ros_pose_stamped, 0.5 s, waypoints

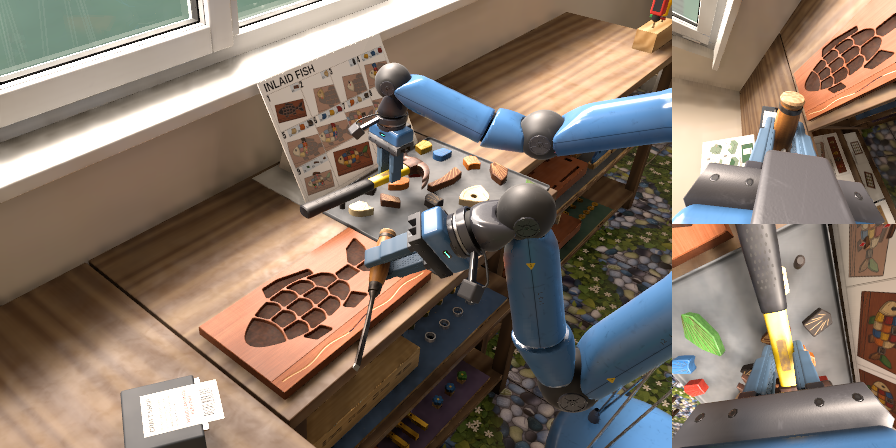R 723 -198 81, -2 -3 -100, 88 -47 0, 27. L 561 317 257, 82 17 -55, -46 -37 -81, 26. Base. Camera 324 1029 876, 32 -74 -59, -91 -40 1
right_pose: {position: {x: 0.7233, y: -0.1984, z: 0.0806}, orientation: {x: 0.857, y: 0.515, z: -0.015, w: 0.006}}
right_gripper: {position: 0.0267}
left_pose: {position: {x: 0.5608, y: 0.3170, z: 0.2574}, orientation: {x: -0.751, y: 0.458, z: -0.347, w: 0.327}}
left_gripper: {position: 0.0263}
base: {forward: 0.0000, left: 0.0000, turn_left: 0.000}

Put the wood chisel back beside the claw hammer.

right_pose: {position: {x: 0.7228, y: -0.1980, z: 0.0834}, orientation: {x: 0.857, y: 0.515, z: -0.016, w: 0.008}}
right_gripper: {position: 0.0000}
left_pose: {position: {x: 0.5602, y: 0.3176, z: 0.2578}, orientation: {x: -0.750, y: 0.458, z: -0.347, w: 0.327}}
left_gripper: {position: 0.0000}
base: {forward: 0.0741, left: 0.0428, turn_left: 0.077}
